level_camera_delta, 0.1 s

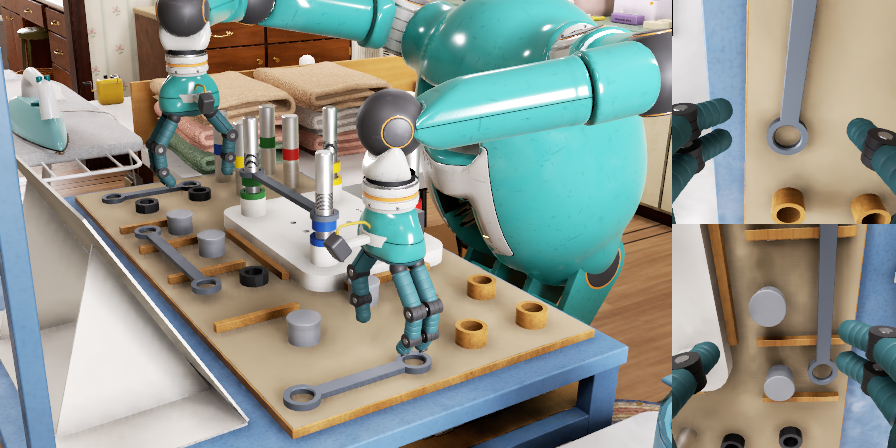R -212 366 1202, 1 100 0, -85 1 -52, 78, tips 0 -52 146, 12 43 147, -12 43 147. L 60 440 839, 2 100 1, -55 0 84, 76, tips 0 51 146, 12 -40 143, -12 -43 145. Base. Camera 516, 0 35 94, 100 0 0

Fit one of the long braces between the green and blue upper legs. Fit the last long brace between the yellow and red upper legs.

R460525494500500501482t500509500i500488500m500488500 L499519499500505501482t500492497i500511488m500512486
